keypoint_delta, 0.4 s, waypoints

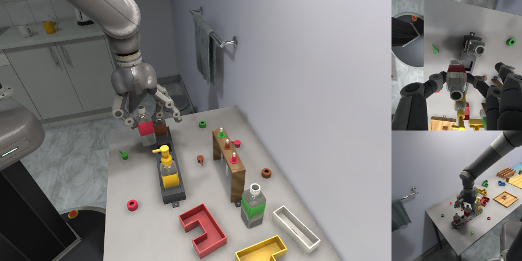R -180 419 582, -1 100 1, 94 0 35, 35, tips 0 -31 175, 30 94 176, 0 27 178, -30 94 176. Base. Camera 578, -4 63 78, 100 7 0

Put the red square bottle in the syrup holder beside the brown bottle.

R542518504511500510489500490t500522492i500500500m500466486r500500500 B500500500
